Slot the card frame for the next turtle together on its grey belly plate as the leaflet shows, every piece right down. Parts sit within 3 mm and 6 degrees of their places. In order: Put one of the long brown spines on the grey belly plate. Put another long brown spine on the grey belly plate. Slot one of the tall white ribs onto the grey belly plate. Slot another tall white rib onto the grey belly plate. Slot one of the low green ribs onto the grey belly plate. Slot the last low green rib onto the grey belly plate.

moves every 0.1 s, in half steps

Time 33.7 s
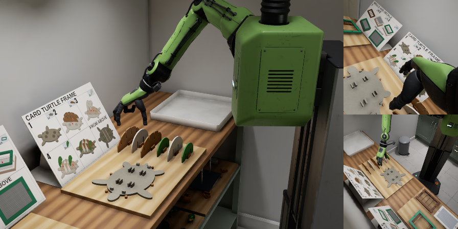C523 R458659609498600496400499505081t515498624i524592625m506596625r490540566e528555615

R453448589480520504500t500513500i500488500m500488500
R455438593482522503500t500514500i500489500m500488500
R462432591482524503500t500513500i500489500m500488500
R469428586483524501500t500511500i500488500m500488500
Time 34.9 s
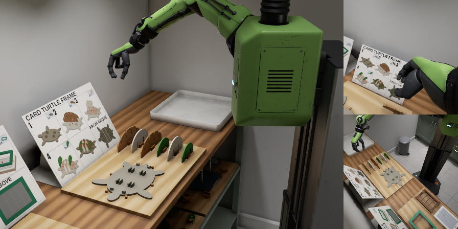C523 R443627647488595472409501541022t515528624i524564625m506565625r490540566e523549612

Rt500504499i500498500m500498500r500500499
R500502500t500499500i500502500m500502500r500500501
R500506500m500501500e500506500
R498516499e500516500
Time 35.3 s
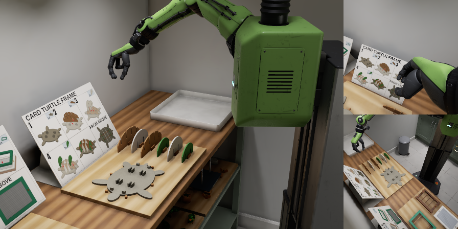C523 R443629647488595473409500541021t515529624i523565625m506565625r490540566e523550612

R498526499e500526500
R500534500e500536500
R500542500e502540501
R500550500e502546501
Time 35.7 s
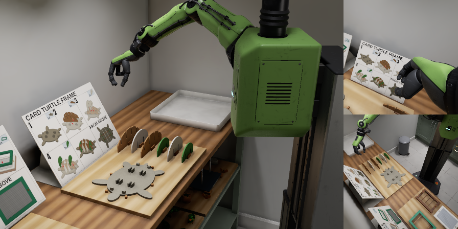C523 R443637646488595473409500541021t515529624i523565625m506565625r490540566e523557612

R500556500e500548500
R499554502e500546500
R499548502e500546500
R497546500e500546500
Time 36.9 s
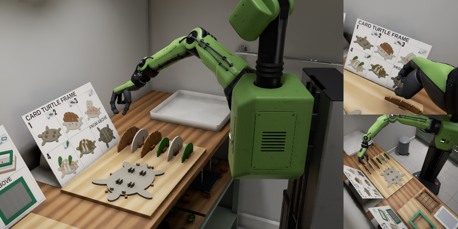C523 R443668646488596473409500541021t515529624i523565625m506565625r490540566e523587612

R499544502e502546501
R499546502e502546501
R500548500e502546501
R500548500e502546501
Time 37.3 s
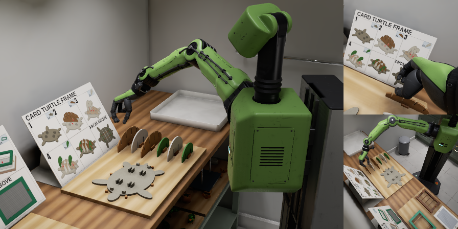C523 R443678646488596473409500541021t515529624i523565625m506565625r490541566e523597612

R499548502e500546500
R499548502e500546500
R497546500e500546500
R497542500e500544500
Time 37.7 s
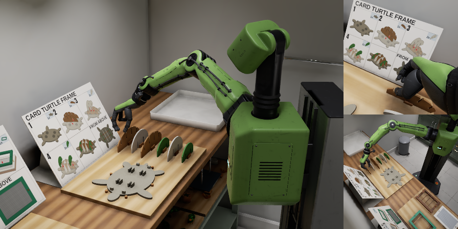C523 R443687646488596473409500541021t515529624i523565625m506565625r490540566e523607612

R499536502e500544500
R500528500e500536500
R500518500e500522500
R500508497
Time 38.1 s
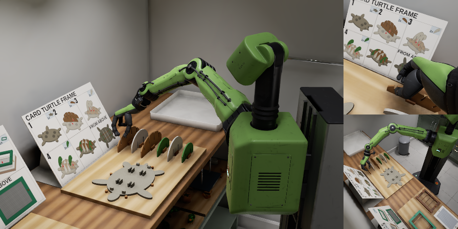C523 R443692647488595472409500541021t515529624i523565625m506565625r490541566e522614612

hold
hold
hold
R510504519504500498500t500501500i500499500m500498500
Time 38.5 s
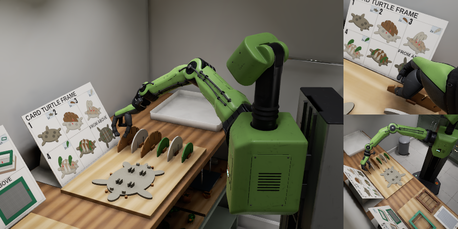C523 R443693647488595473409500541021t515529624i523565625m506565625r490540566e522614612

R520506538508500496500t500502500i501500500m500499500
R524506549512500495500t501506499i500498500m500497499r500500498
R522504548512502495500t500503500i500496500m500496500r500499500
R519504540511502496500t500502500
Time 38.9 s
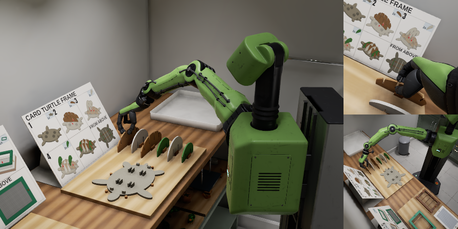C523 R448694657491598481409500542014t516533623i524562625m506562625r490540565e522616612

R515504529508500496500t499501501i500496500m500497501r500500501
R507502516505500497500i500496500m500496500
Rt500503500i500496500m500495500
Rt500504500i500496500m500495500
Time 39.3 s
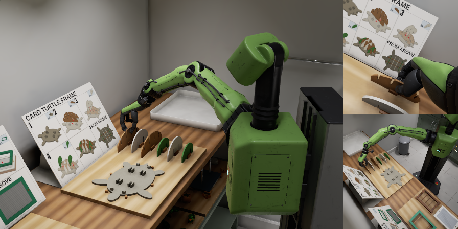C523 R449694660493598484409500542008t515534624i524558625m506557625r490540566e522617612

R500500500t500504500i500496500m500495500
Rt500504500i500496500m500495500
Rt500501500i500496500m500499500
Rt500499500i500495500
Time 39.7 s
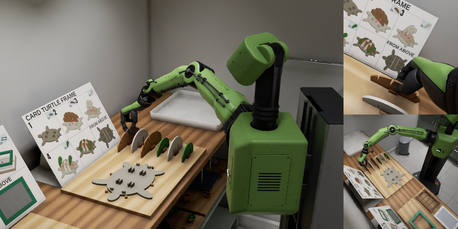C523 R449694660493598484409500542003t515536625i524554626m507554626r490540566e522617612

Rt500505498i500499499m499497498
R500498500t501510497i499498499m499495498r500500498
R500488500t501514495i499498498m499494497r500500497e502490501
R500474500t501512496i499496498e502474501
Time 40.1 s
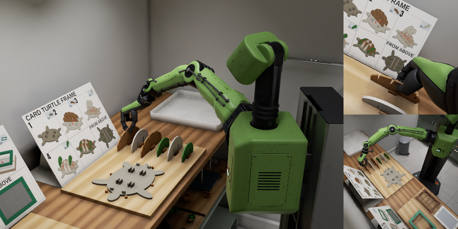C523 R449692660493598484409500542001t515538624i524554625m506553625r490540564e522616612

R500460497m500494497r500500497e502462501
R500450497r500500497e502456501
R501442498e500452500
R501444498r500501497e500452500
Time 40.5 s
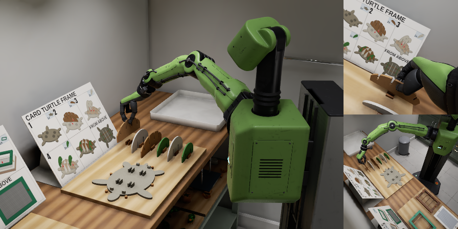C523 R449682660493598483409500541001t515538624i524554625m506553625r490540561e522607612

R500450497e500454500
R500454497e502454501
R503452497r500501497e502454501
R503454497e502456501
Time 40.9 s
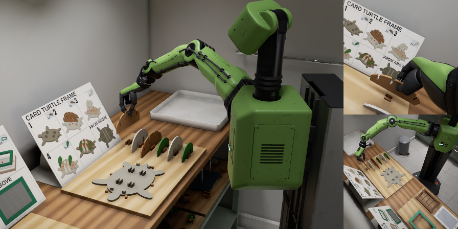C523 R449672660493598483409500541001t515538624i524554625m506553625r490542557e522597612

R501454498e502454501
R501454498e502456501
R501452498e502454501
R501452498e502454501
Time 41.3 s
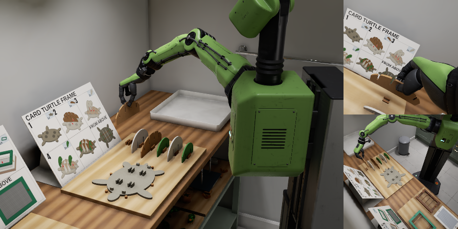C523 R449662660493598483409500541001t515538624i524554625m506553625r490542556e522587612

R501454498e502454501
R501462498e502456501
R500476497e502468501
R501490498e502486501
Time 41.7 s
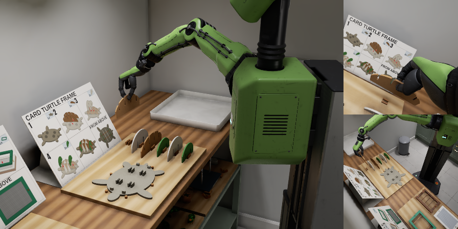C523 R449655660493598484409500542001t515538624i524554625m506553625r490542556e522579612

R500498500
hold
hold
hold
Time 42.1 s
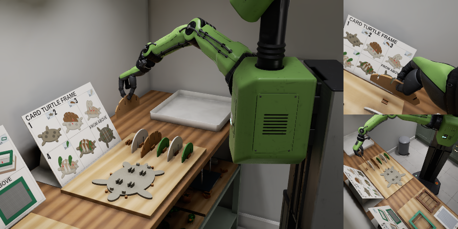C523 R449655660493598484409500542001t515538624i524554625m506553625r490542556e522578612

R494514476499498502500
R486532451497496503500
R481550421498496506500
R480558399498496506500
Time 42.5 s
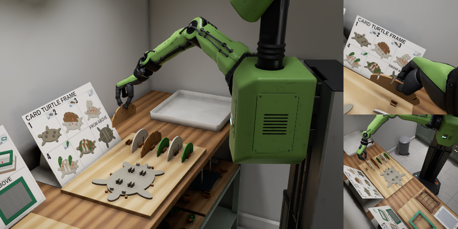C523 R446663648491598482408498539001t515538624i524554625m506553625r490542556e523578613

R485558385499496504500
R490552382502496504500
R499546378
R507540377503500503500
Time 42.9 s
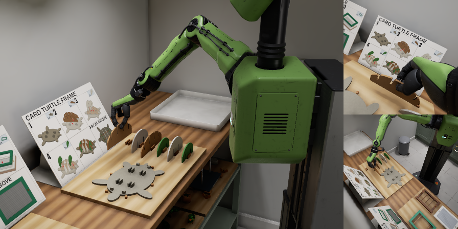C523 R445674623489598483407496538001t515538624i524554625m506553625r490542556e523576613

R514534375
R520526375504500498500
R526518383505502497500
R529512398
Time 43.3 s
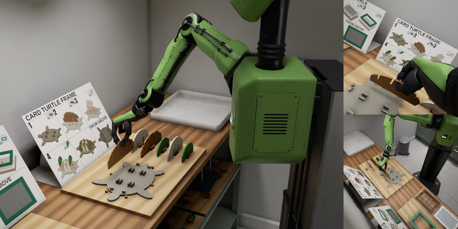C523 R450679598489599487408495539001t515538624i524554625m506553625r490542556e518574610

R526508420503500497500
R521506444
R511500472
R502500491
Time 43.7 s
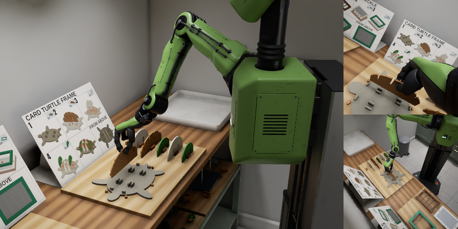C523 R453680588490599488408496538001t515538624i524554625m506553625r490542556e513572607

hold
R500500500
R500500500t500510497i498494498m499493497r500501500
R500510500e497508497
R500526500e497524497
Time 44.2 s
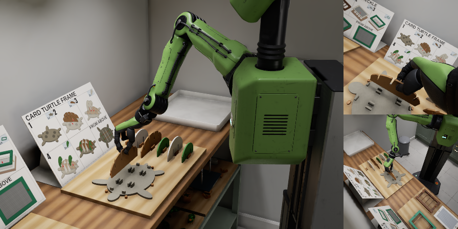C523 R453681588491599488408496538001t515538624i523554625m506553625r490543556e513572607

R500542500e494538498
R500550500e493544496
R500546500500500500500e497546497
R500534500e502536501
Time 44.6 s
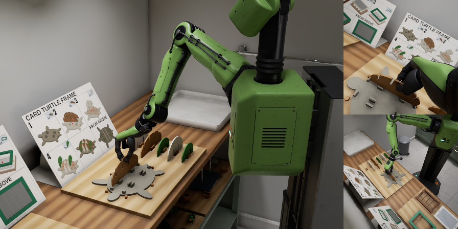C523 R453690588491599488408496539001t515538624i523553625m506553625r490543556e512581606

R501516498e502520501
R503506500e500506500
Re500502500
R499502502
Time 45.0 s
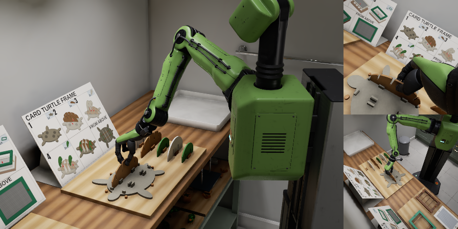C523 R453692588491599488408496538001t515537624i523553625m506552625r490543556e512584607

hold
Rt500509498i500497499m500496498
Rt500503499i500499499m500498499
R501500498t500499500i500501500m500501500
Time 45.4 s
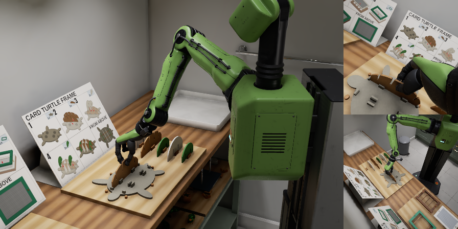C523 R453692588491599488408496539001t515537625i523553625m506553625r490543556e512584606

Rt500498500i500502500m500502500
Rt500497500i500503500m500503500
R500500500t500496500i500504500m500504500
Rt500495500i500507500m500508500r500498504
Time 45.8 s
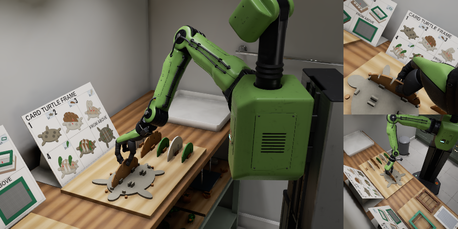C523 R453692588491599488408496538007t515534625i523556625m506556625r490543556e512584607

Rt500497500r500499505
Rr500499505
Rr500499505
R500490500r500499505e502492501
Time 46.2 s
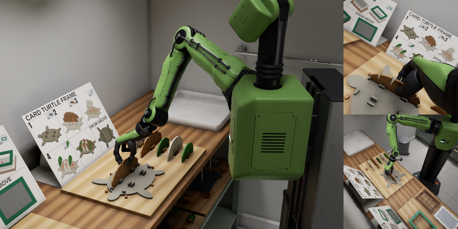C523 R453692588491599488408496539016t515531625i523562625m506562625r490541562e512584607

R500476500r500499504e502476501
R501460498e502464501
R501458498e500458500
R500466500e500466500
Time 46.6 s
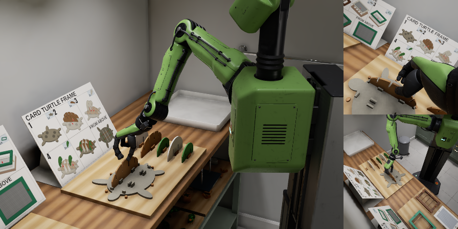C523 R453686588491599488408496538017t515531625i523562625m506563625r490540566e513577607

R500482500e500482500
Re500496500
hold
hold
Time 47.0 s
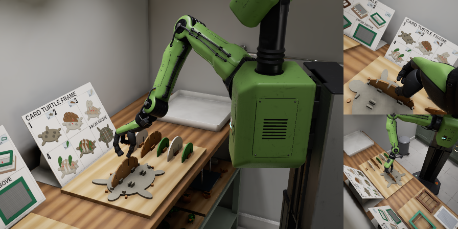C523 R453684588491599488408496538017t515531625i523562625m506563625r490540566e513575607

hold
R499502528497500503500t500498500i500503501m500503500
R501506561495500503500
R509516594490502502500i500503500
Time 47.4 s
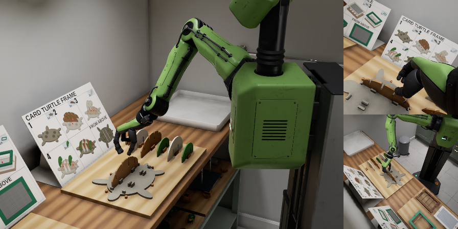C523 R453684596490598485408496539021t515529625i523565626m506565625r490540566e519578611

R521524615487502502500
R533530622487502502500
R542530617490500499500
R547524605493502499500
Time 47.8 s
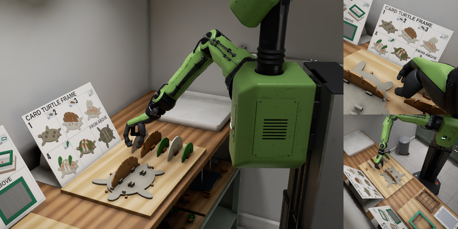C523 R461690621489597477408499540022t515529625i523566625m506565625r490540566e536590617

R546518591493502499500
R540512571
R531508550497502500500
R515502526
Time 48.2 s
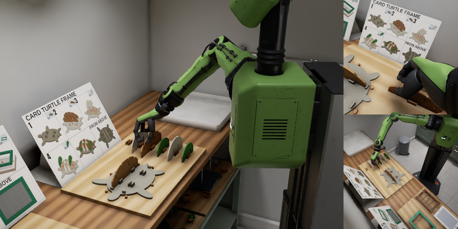C523 R468693635488596473409500541022t515529625i523566625m506565625r490540566e543596618

R505500507
R500498500501500498500
hold
R500500503t500503500i500497500m500497500
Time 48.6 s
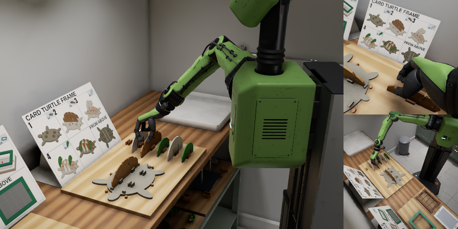C523 R468693635489596474409500541022t515529625i523566625m506565625r490540566e543596618

R509502518504500498500t501505499i500499500m500498499
R519504537508500496500t500502500i500498500m500497500
R522504548510500495500t500504499m500499499
R522504548510502495500t500507498i500497499m500497499r500500498
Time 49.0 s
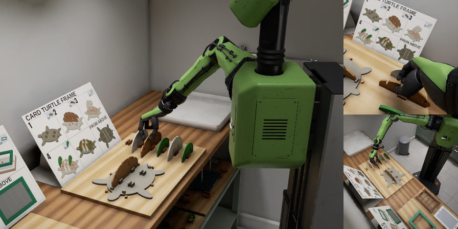C523 R472694643491597479409501541015t515533624i523563625m506562625r490540566e544596618

R519502540511502496500t500504500i500496500m500496500r500500501
R514500527508500496500r500500501
R508500515504500498500t500500501m500497501r500500501
Rt500502500i500496500m500496500
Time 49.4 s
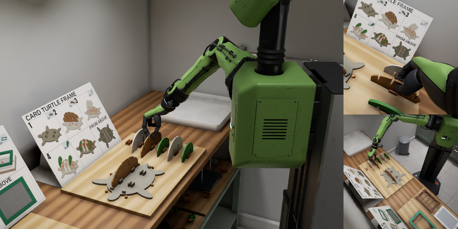C523 R475694648493598483409500542008t515536624i523560625m506558625r490540566e544596618

Rt500503500i500496500m500495500
Rt500504500i500496500m500495500
Rt500501500i500496500m500498500
Rt500498500i500496500m500501500
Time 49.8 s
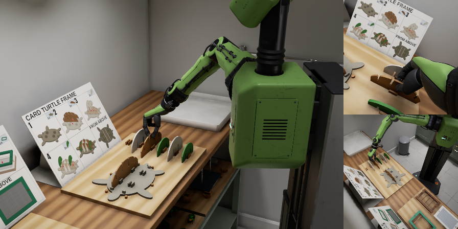C523 R475694648493598483409500542003t515537625i524555625m506555626r490540566e544596618

Ri500495500
Rt500505499i500500499m500497499
R500496500t501511497i499499499m500495498r500500498
R500482500t502516495i499498498m500493497r500500497e500482500
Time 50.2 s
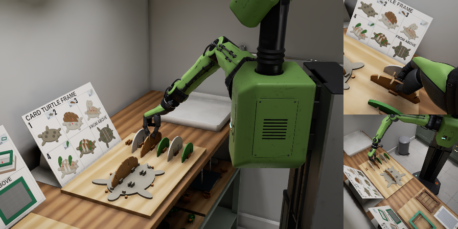C523 R475693648493598483409500542001t515538624i524555625m506554625r490540565e544596618

R500464500t501512496i499495498e500466500
R501450498r500500497e498454499
R503444497r500500497e497452500
R501448498e498452499
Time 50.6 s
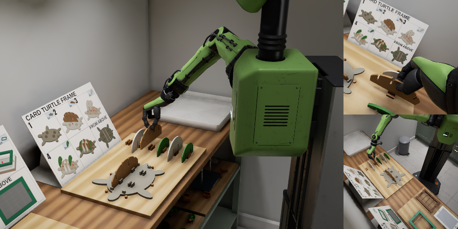C523 R474683649493598483409501541001t515539624i524555625m507554625r490540561e543588618

R501458498r500500497e503456500
R503476497e503472500
hold
Rr500501498
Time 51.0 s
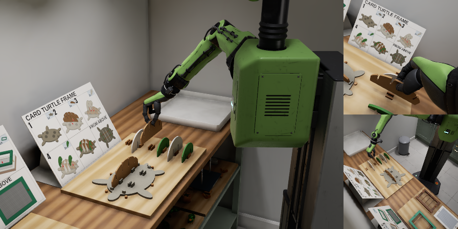C523 R475679648493598484409500542001t515539624i524555625m507554625r490540559e544581618

hold
hold
R495498496r500501498
R484498476500498500500
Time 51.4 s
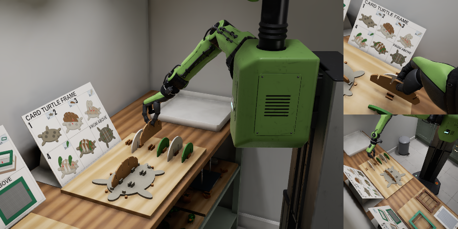C523 R474679648493598484409500542001t515539624i524555625m507554625r490542557e544581618

R472498450499496502500
R455496423497496503500
R445490401496494505500
R443482391498494506500
